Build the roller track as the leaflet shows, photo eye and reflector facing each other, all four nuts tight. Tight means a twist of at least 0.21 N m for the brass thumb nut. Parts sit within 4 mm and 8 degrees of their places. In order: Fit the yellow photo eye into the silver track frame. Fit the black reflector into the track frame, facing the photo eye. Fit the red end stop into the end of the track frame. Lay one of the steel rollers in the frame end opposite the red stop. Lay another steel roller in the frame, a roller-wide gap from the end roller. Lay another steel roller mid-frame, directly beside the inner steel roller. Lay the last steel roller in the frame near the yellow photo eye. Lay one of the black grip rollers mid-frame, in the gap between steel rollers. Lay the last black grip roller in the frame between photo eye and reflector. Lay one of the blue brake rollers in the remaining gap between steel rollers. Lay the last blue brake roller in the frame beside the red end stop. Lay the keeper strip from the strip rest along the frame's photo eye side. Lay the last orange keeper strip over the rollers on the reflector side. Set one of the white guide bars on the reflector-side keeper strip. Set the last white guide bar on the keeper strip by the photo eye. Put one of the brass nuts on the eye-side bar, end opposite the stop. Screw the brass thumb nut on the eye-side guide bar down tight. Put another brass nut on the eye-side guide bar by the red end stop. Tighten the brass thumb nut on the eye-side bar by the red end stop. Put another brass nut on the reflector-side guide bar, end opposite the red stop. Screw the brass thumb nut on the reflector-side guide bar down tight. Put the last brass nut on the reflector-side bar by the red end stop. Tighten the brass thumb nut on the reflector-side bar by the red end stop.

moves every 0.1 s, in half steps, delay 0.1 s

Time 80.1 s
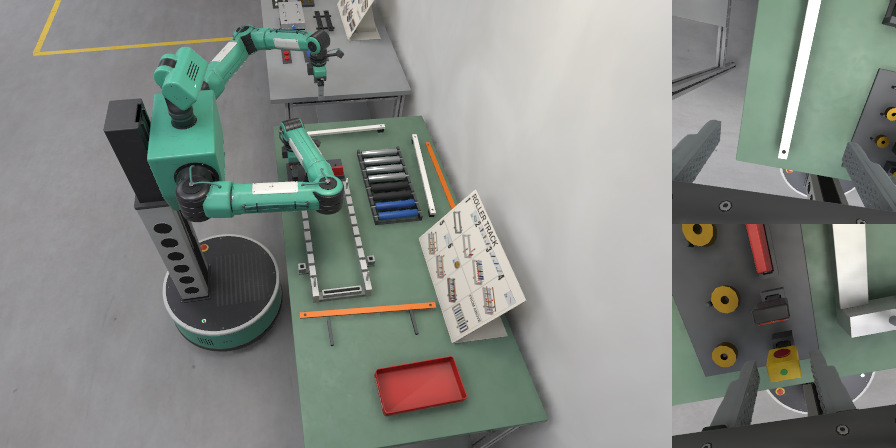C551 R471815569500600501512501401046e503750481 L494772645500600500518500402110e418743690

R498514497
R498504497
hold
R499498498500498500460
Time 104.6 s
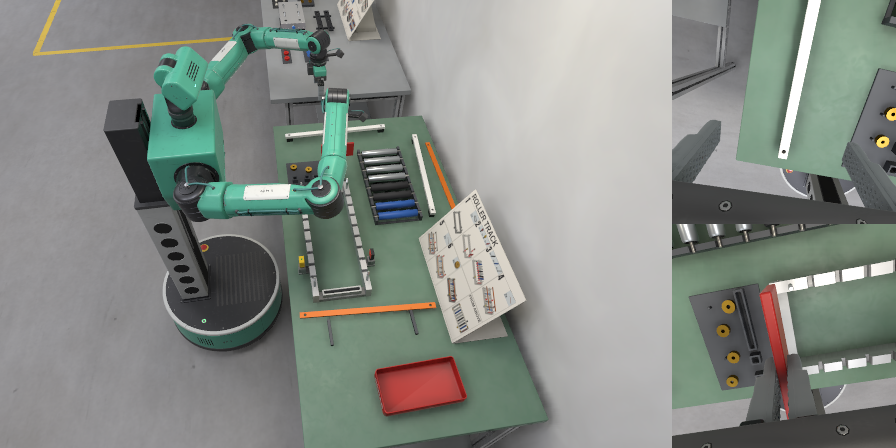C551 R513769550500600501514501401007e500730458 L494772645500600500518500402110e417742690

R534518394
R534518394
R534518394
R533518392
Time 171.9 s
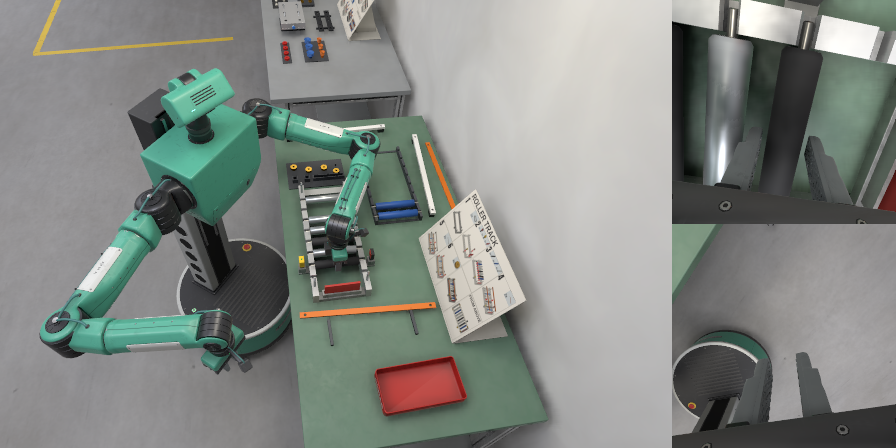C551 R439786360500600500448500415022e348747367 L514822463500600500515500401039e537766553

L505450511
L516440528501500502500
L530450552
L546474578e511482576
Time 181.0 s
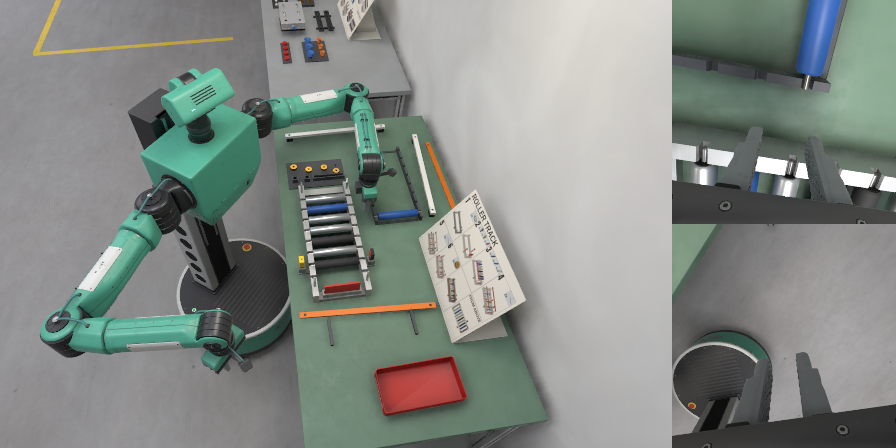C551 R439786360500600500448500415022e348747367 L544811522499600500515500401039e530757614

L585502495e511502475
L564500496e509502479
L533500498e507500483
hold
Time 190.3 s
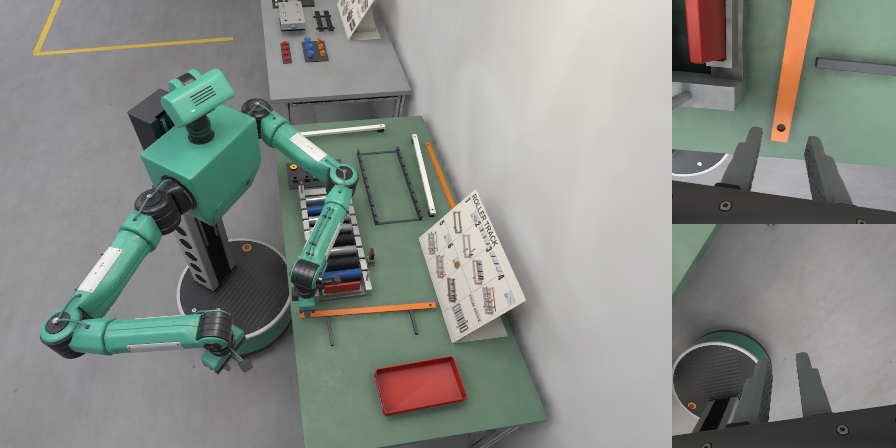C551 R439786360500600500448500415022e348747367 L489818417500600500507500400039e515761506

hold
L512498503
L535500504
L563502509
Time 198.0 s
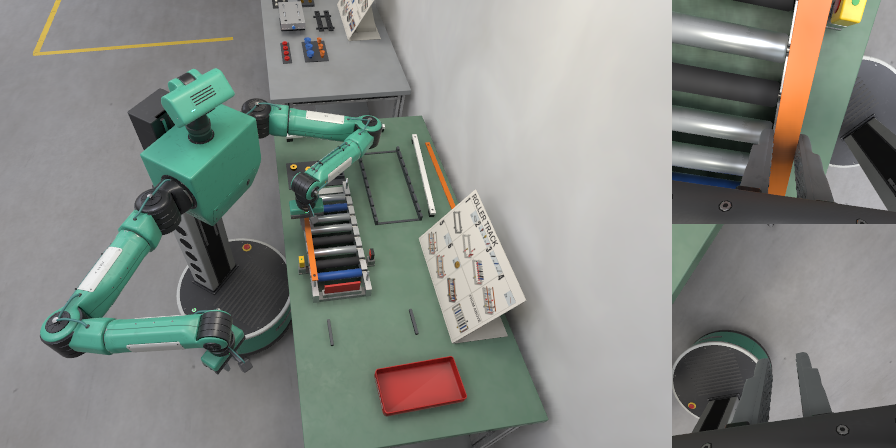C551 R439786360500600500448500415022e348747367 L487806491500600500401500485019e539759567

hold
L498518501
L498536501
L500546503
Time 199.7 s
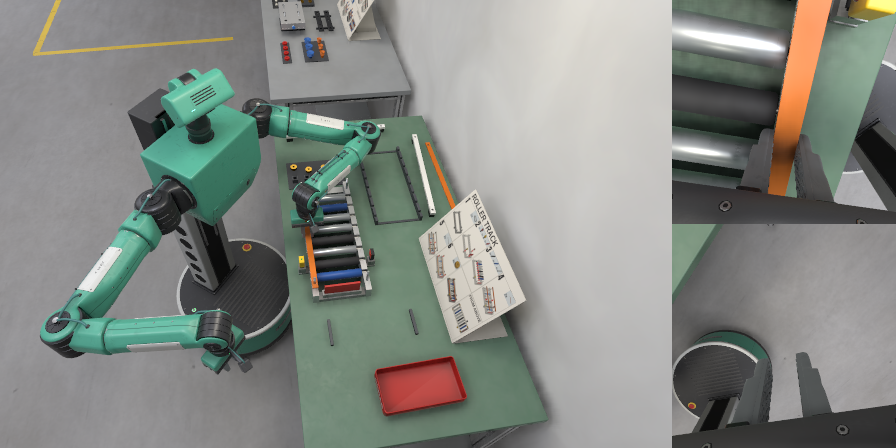C551 R439786360500600500448500415022e348747367 L487818491500600500401500485019e538766568

hold
hold
L500490503
L501466504
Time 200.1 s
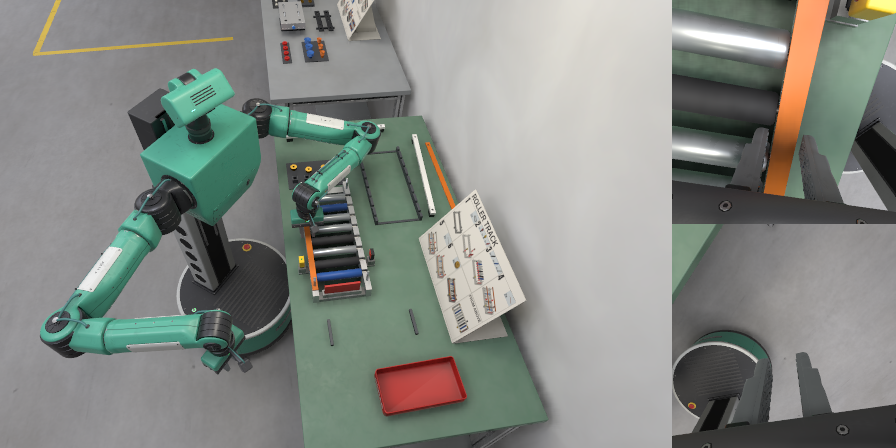C551 R439786360500600500448500415022e348747367 L487817491500600500401500485029e538765568

L509446513
L530436538500500500504
L553444563
L570470580
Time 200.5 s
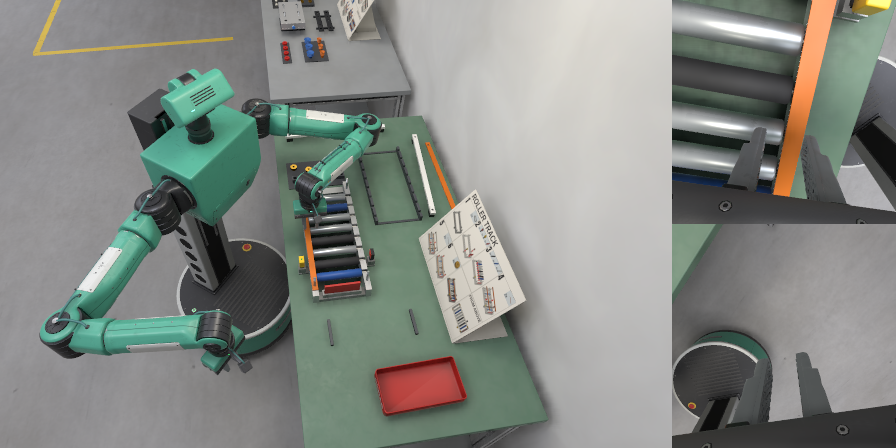C551 R439786360500600500448500415022e348747367 L493806497500600500401500485033e539759578

L577492585
L579504588
L579504586
L579504586500500500504e459488614
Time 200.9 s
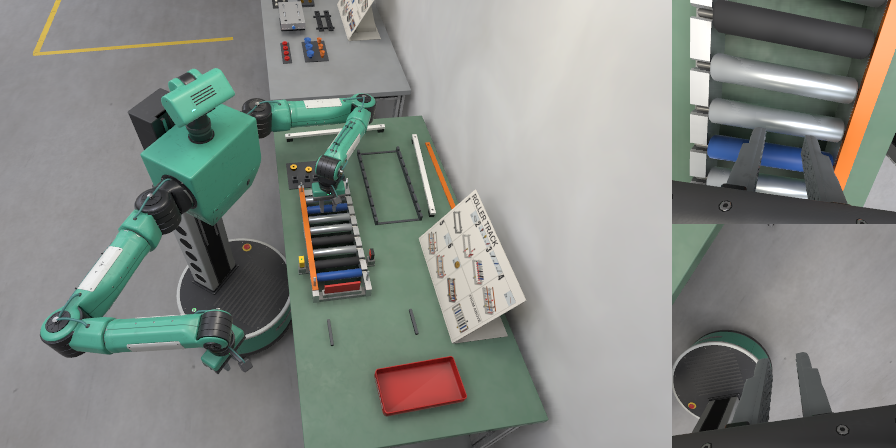C551 R439786360500600500448500415022e348747367 L510805515500600500401500485033e534757604

L579504586500500500503e454486607
L579504588e450488601
L579502588e449488589
L578504587
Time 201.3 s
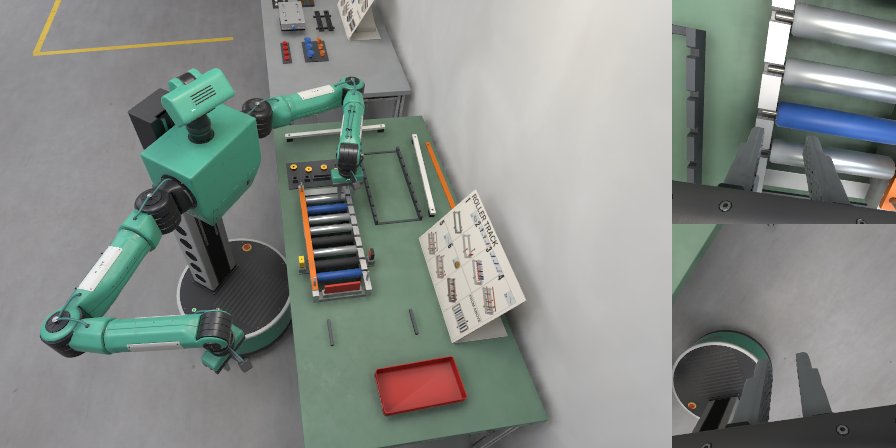C551 R439786360500600500448500415022e348747367 L526806533500600500401500485036e523755626

L579502586
L579502586
L579504586502500499504
L579504586
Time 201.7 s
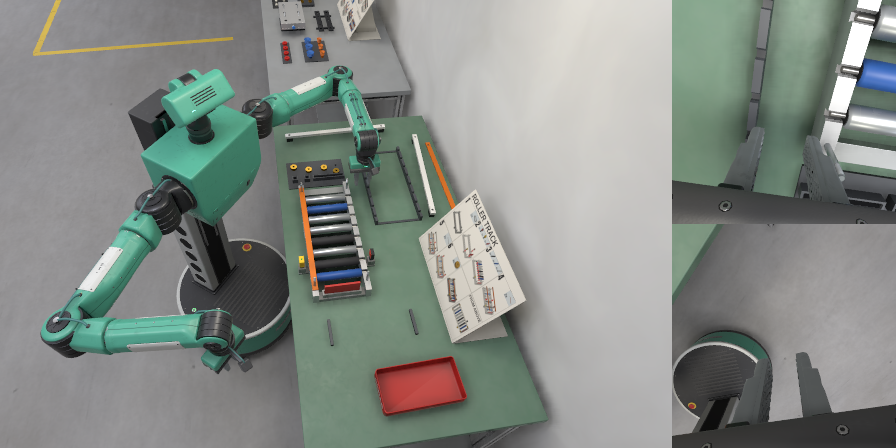C551 R439786360500600500448500415022e348747367 L541807549500600499401500485036e515754637

L579504586502500499504
L578504587
L577504585e478490521
L578502584
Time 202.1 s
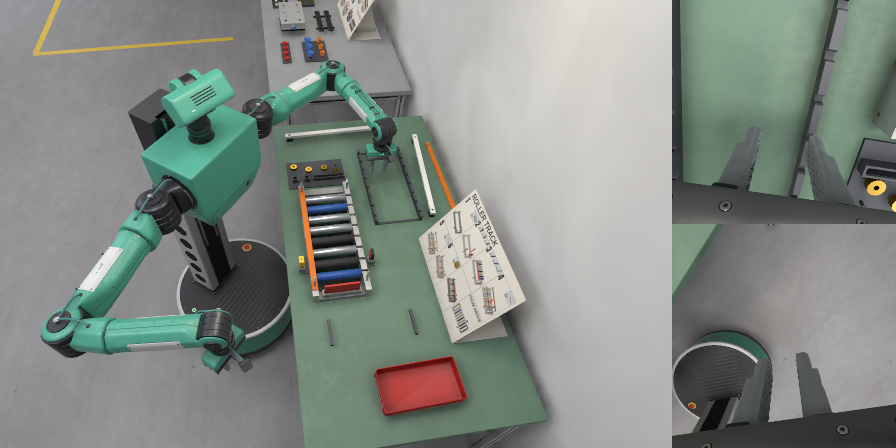C551 R439786360500600500448500415022e348747367 L557808567500600500401500485041e508753645

L579502586499500498503
L579504586
L578502584
L578502584
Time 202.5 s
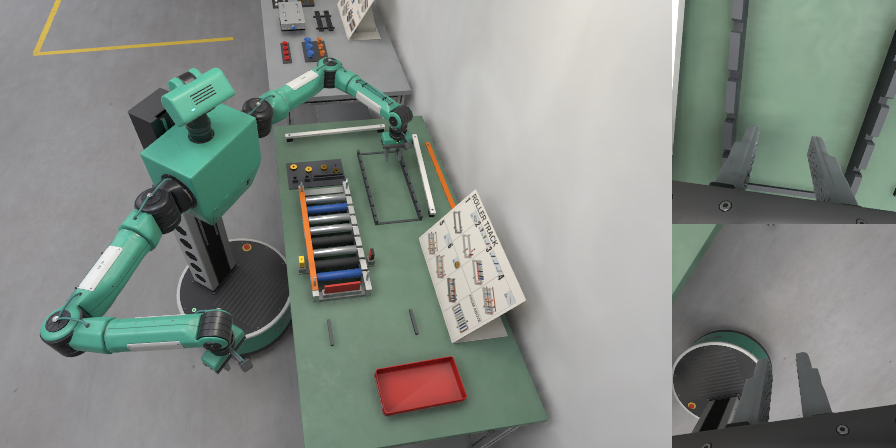C551 R439786360500600500448500415022e348746367 L576809588500600499401500486044e505752647

L578504584502498499500
L578504584
L578504584502500499504
L578502584e535500470
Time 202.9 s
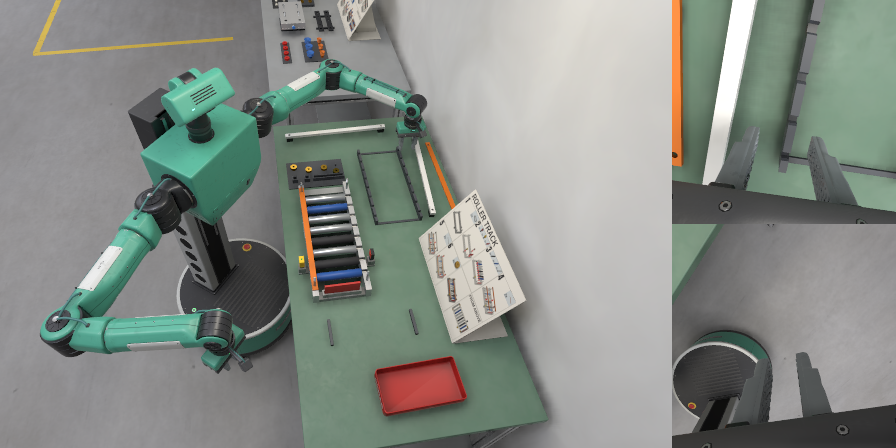C551 R439786360500600500448500415022e348746367 L590810603500600500401500485046e507752646

L580504583
L579504581
L569516571
L546532546
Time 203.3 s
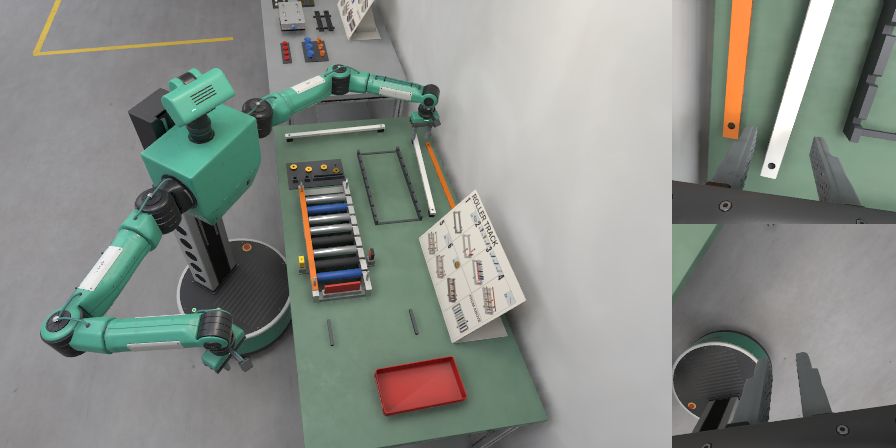C551 R439786360500600500448500415022e348747367 L606812621500600500401500485048e514753638

L524538522502500499504
L507522507
hold
L498496497499500498497
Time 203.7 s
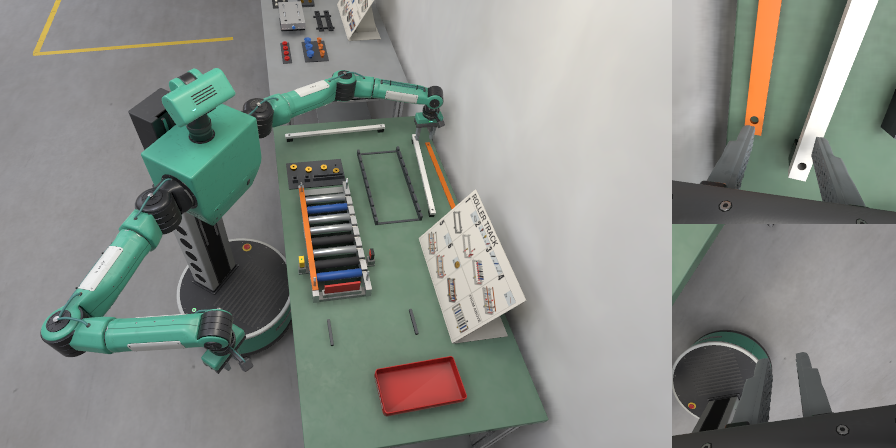C551 R439786361500600500448500415022e348747367 L611818626500600500401500485052e518756632

hold
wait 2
L497498500
hold
hold
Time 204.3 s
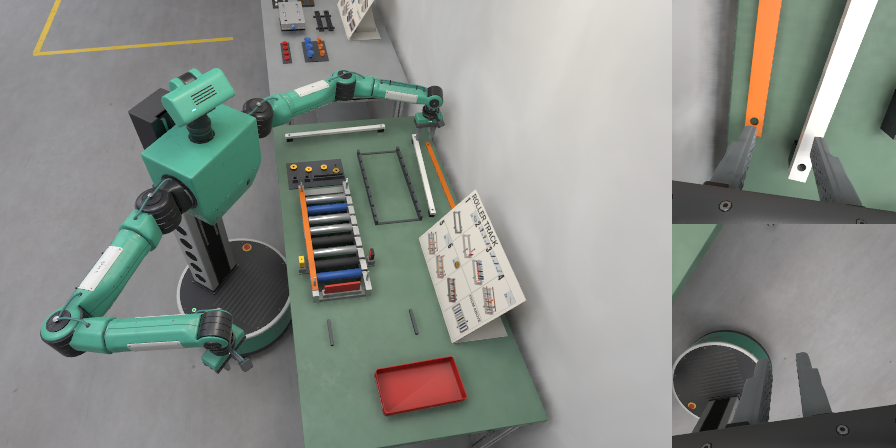C551 R439786361500600500448500415022e348747367 L611818626500600500401500485049e518756633

hold
hold
hold
L498498497
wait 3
L502498476
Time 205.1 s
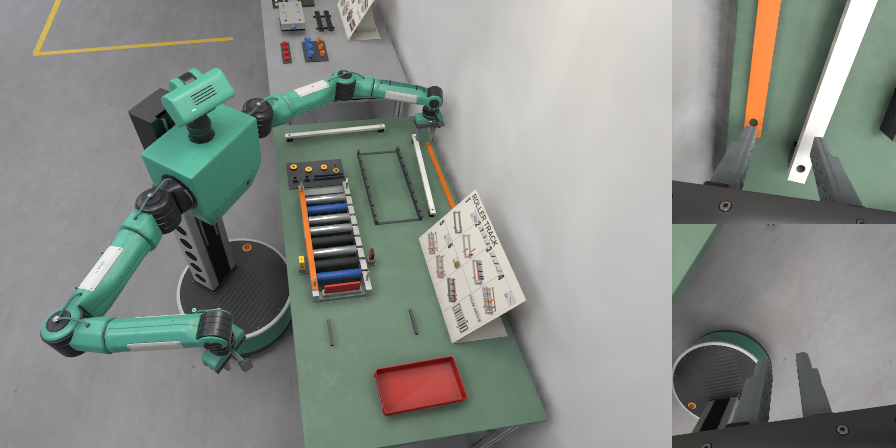C551 R439786361500600500448500415022e348747367 L611818626500600500401500485049e518756633

L511500450
L518502423
L520502409
L522502400e536500444
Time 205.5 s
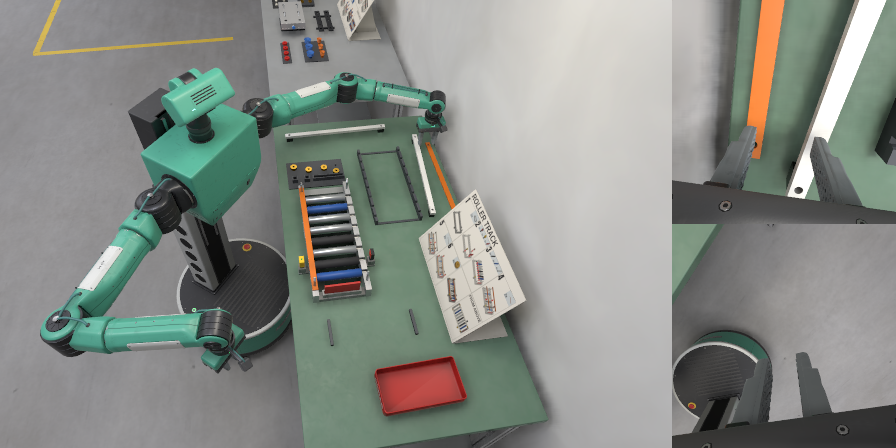C551 R439786361500600500448500415022e348747367 L613818617500600500401500485049e521757629

L520502402
L521502403
L521504403
L523506402
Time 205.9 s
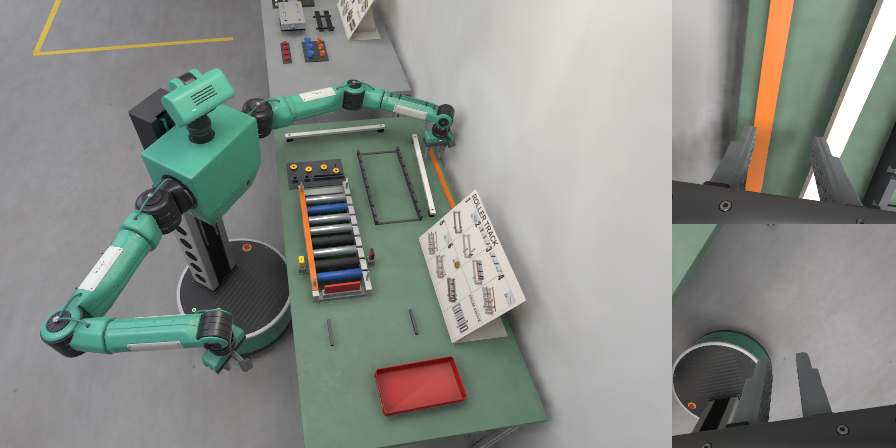C551 R439786360500600500448500415022e348747367 L618819596500600500401500485049e528757618

L521510406502498499500
L514526431
L508542460
L502544486
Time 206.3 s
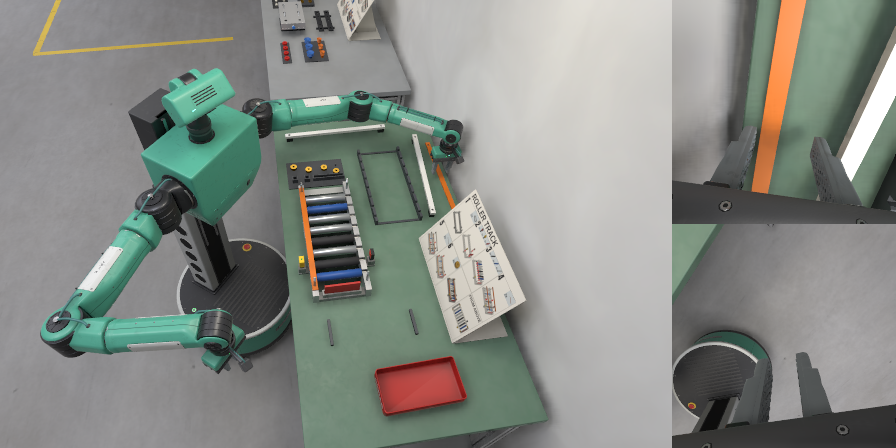C551 R439786360500600500448500415022e348747367 L623823577500600500401500484049e534759603

L499534496
L498516501
hold
hold
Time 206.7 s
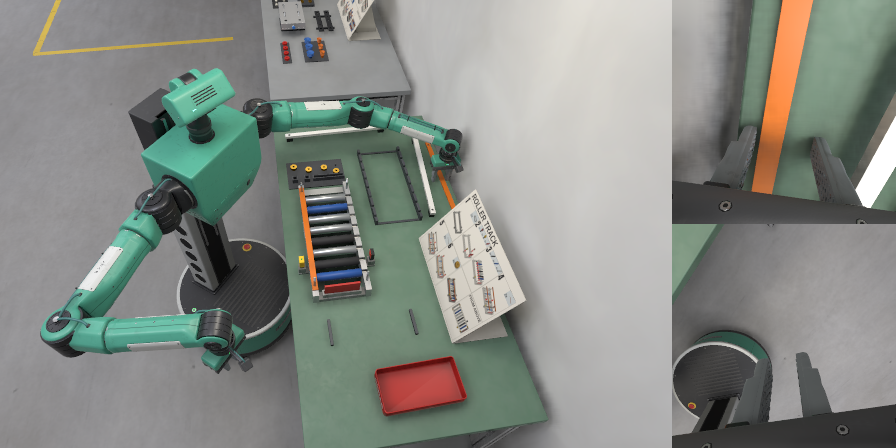C551 R439786361500600500448500415022e348747367 L624830576500600500401500484049e535763600

L497500502500502500460
L497500502500500500460
L497498502500500500463
hold
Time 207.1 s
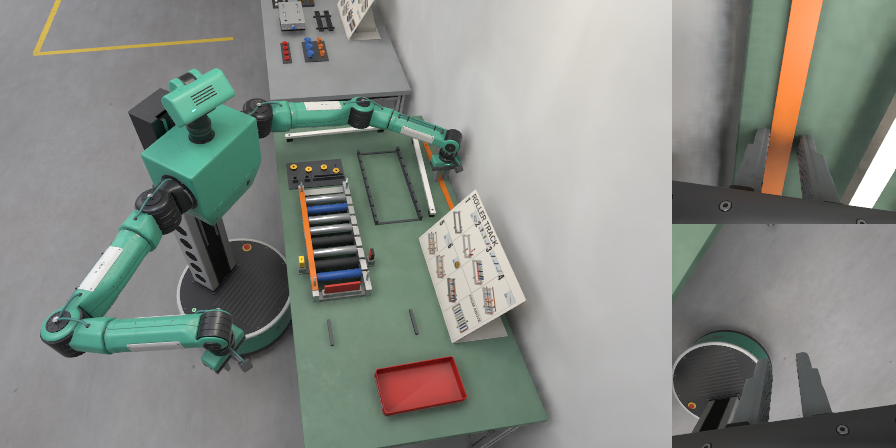C551 R439786360500600500448500415022e348747367 L624830576500600500401500485019e535763600

hold
L497498500
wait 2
L498478501
L497458500
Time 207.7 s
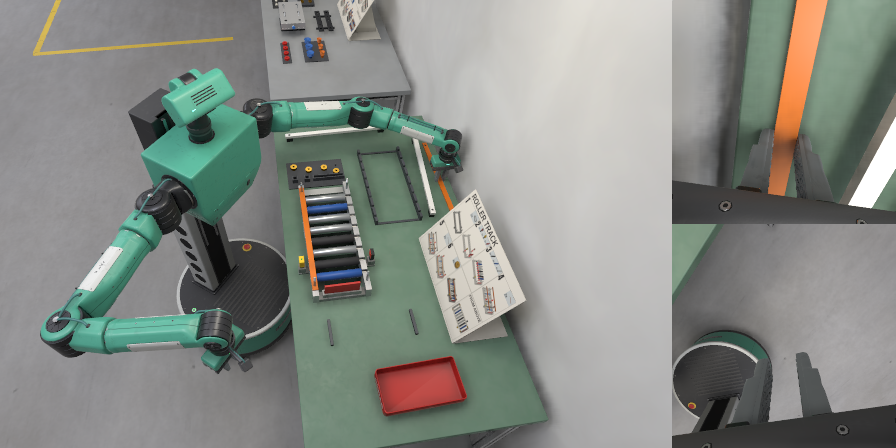C551 R439786360500600500448500415022e348747367 L624830576500600501401500485019e534763600

L490436500e499470513
L477426499e494468529
L446438494e480474561
L413462489e466486586
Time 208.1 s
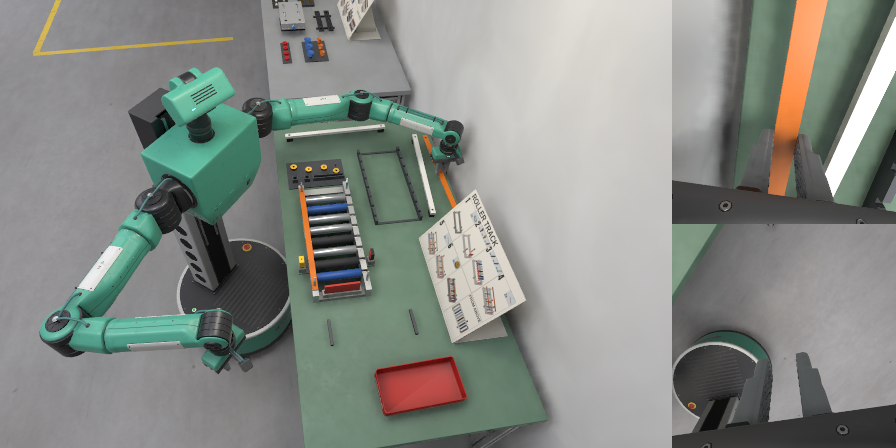C551 R439786360500600500448500415022e348746367 L621817575501600501401501485019e534758605

L393478489e458490592
L389480487
L388482485
L391480483
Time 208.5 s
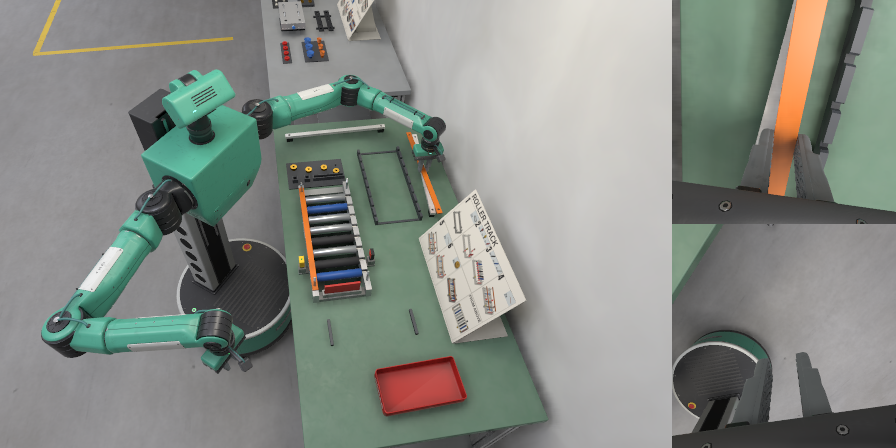C551 R439786360500600500448500415022e348748367 L600813572501600501401501485019e525755624

L391482483
L392482477
L395482467
L399482457
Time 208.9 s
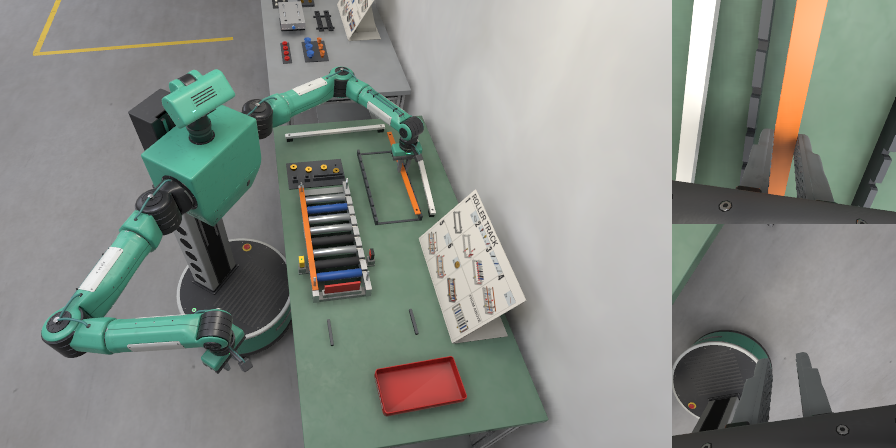C551 R439786360500600500448500415022e348748367 L578809567501600500401501485019e516754635

L406480445e496492505
L411480436e511490487
L422480426
L429480418
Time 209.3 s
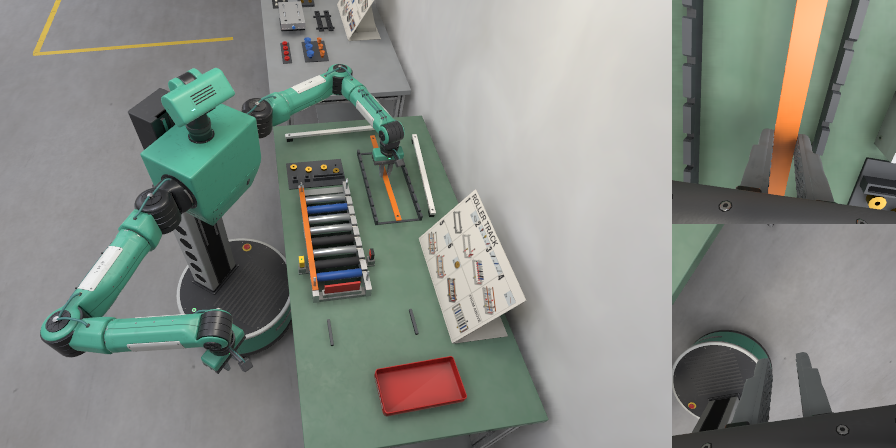C551 R439786360500600500448500415022e348747367 L559805555501600501401501484019e515752637

L439480409
L448480404
L457482400
L463482398e551498411
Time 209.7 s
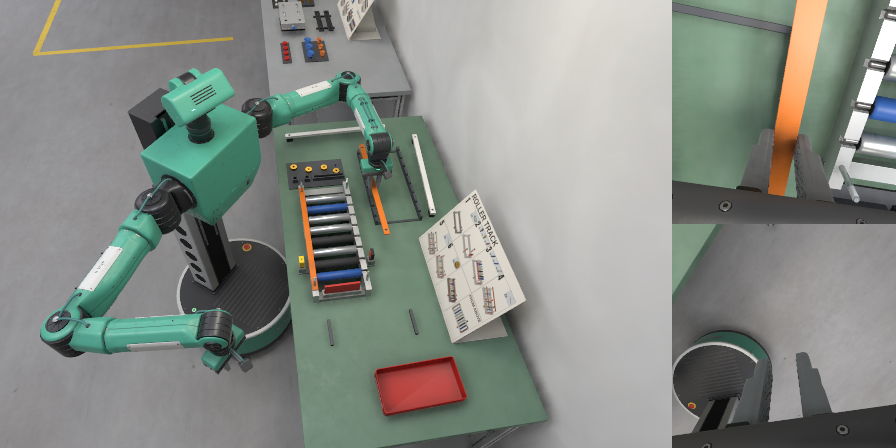C551 R439786360500600500448500415022e348747367 L547801533500600500401500485019e525753623

L468482397e548496406
L468480397e543498402
L468482397e538496403
L470484403
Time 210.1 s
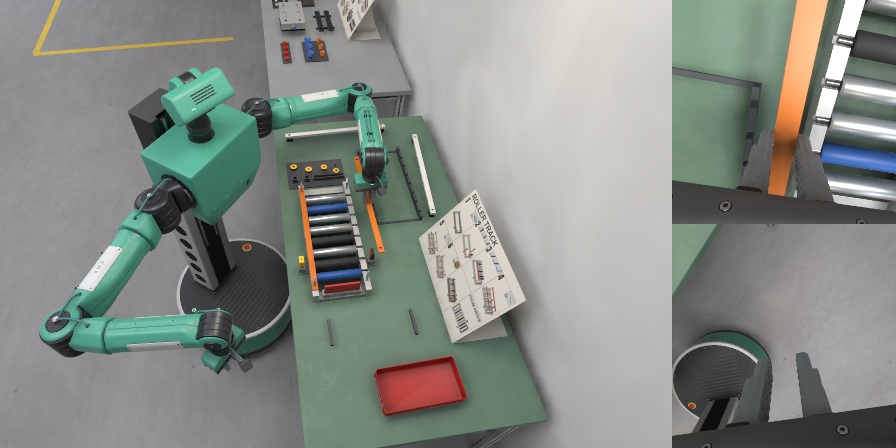C551 R439786360500600500448500415022e348746367 L540798511500600500401500485019e534752603

L474486420
L482486441
L489494471
hold
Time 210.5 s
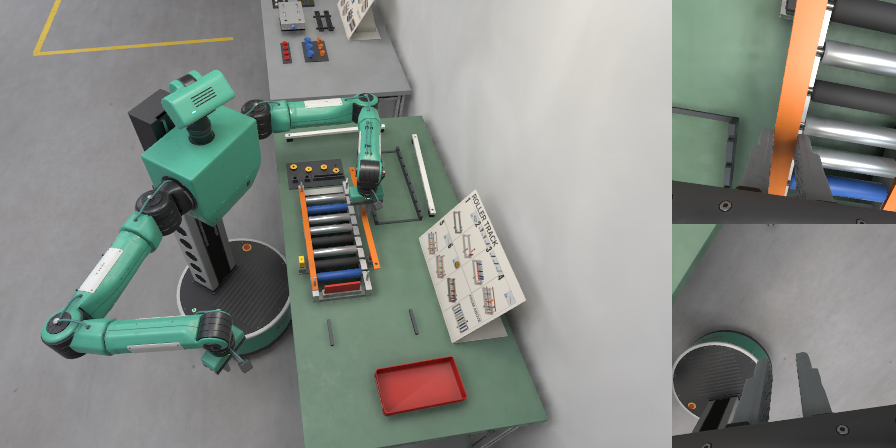C551 R439786360500600500448500415022e348748367 L537796498500600501401500485019e538752591

hold
hold
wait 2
L501498504
hold
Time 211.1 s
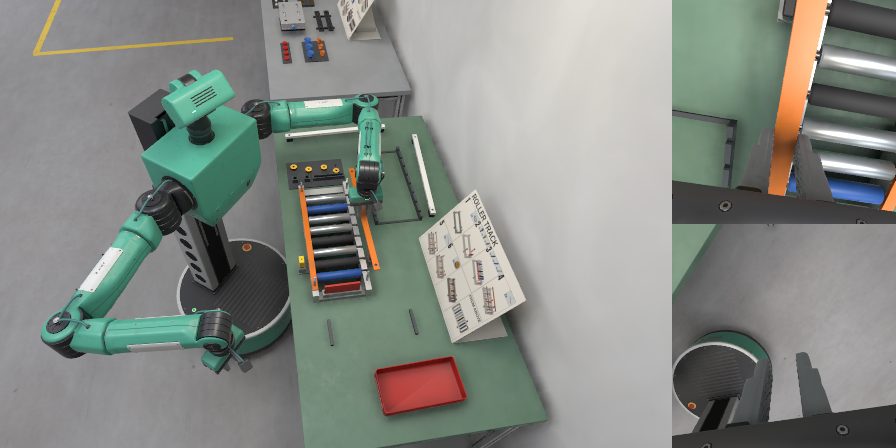C551 R439786360500600500448500415022e348748367 L537796498500600500401500485019e538752590

hold
hold
L481510501
L467520499
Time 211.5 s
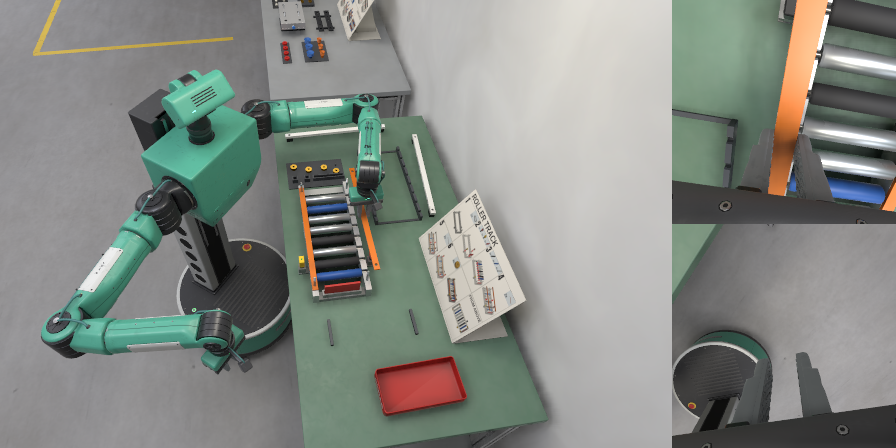C551 R439786360500600500448500415022e348748367 L537796498500600500401500485019e538752590

L472524498500502500500
L486520501
L495522504
L500522503
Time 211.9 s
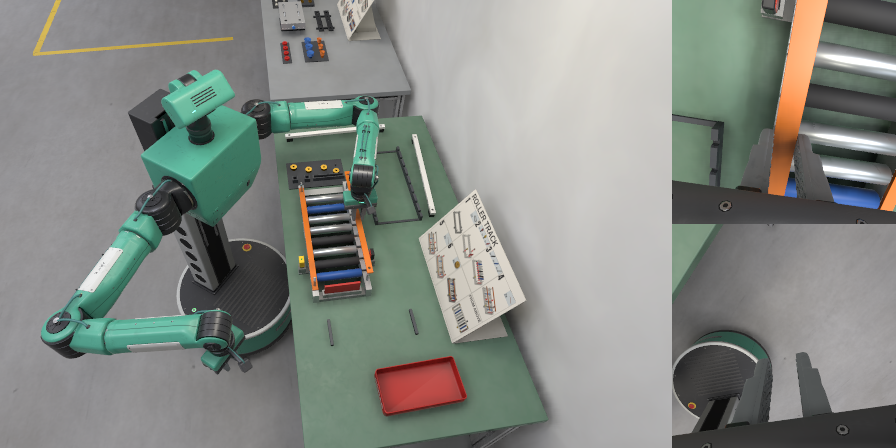C551 R439786360500600500448500415022e348748367 L532801497500600500401500486019e538755590

L500520503
L498518501
hold
L500502503
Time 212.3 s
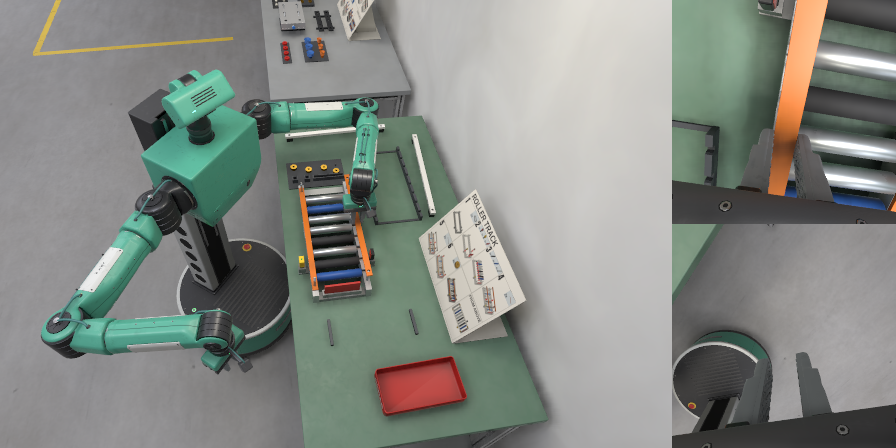C551 R439786360500600500448500415022e348748367 L532805497500600500401500485019e538756590

L500498503
hold
L500502503
L500516503
L500534503
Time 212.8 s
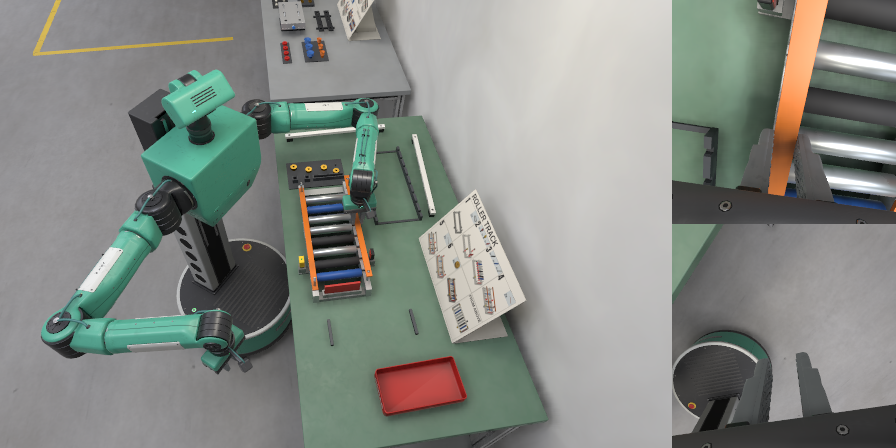C551 R439786360500600500448500415022e348747367 L532806497500600500401500485019e538757590

L500544503
L500546503
L500536503
L498524501
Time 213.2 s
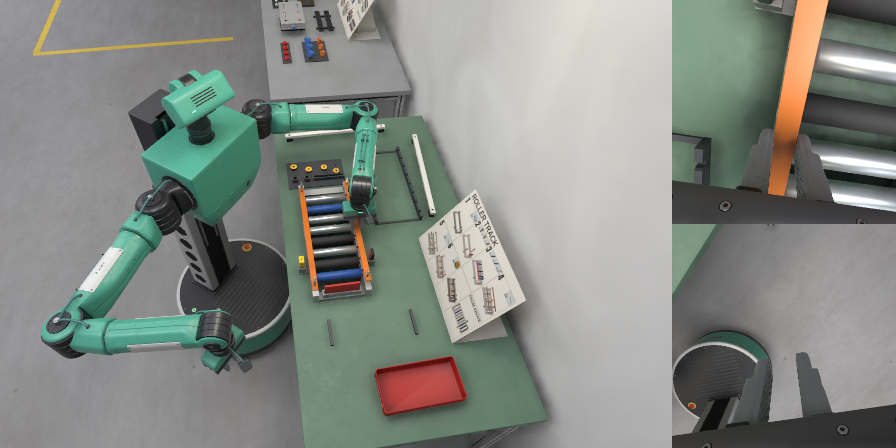C551 R439786360500600500448500415022e348748367 L532814498500600500401500486019e537761590

L498512501
hold
hold
L500498503500500500515
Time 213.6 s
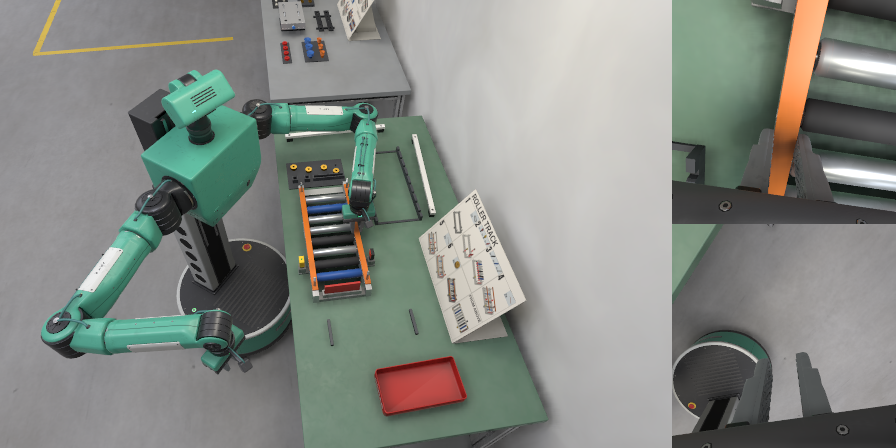C551 R439786360500600500448500415022e348747367 L532818497500600501401500485019e537763590

L500498503500500500510
hold
hold
L498494504
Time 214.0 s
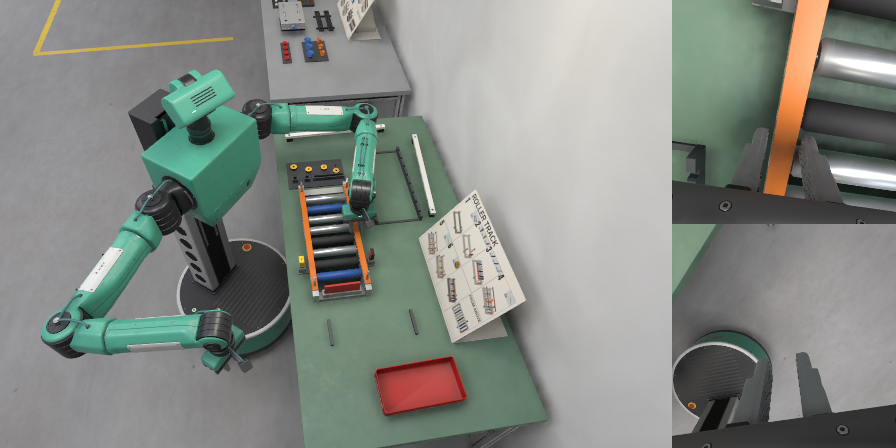C551 R439786360500600500448500415022e348748367 L532818497500600501401500485029e537763590

L500474507e501484502
L507456517e501474514
L525460548e492476547
L543478583500502500505
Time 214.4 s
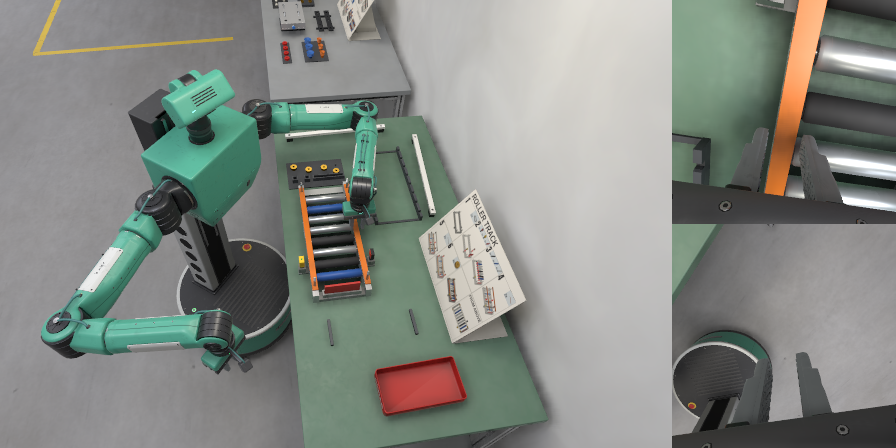C551 R439786360500600500448500415022e348748367 L533812500500600501401500486029e537759594

L552492603
L555500606500502500500
L556502605500502500500
L555500603500502500500
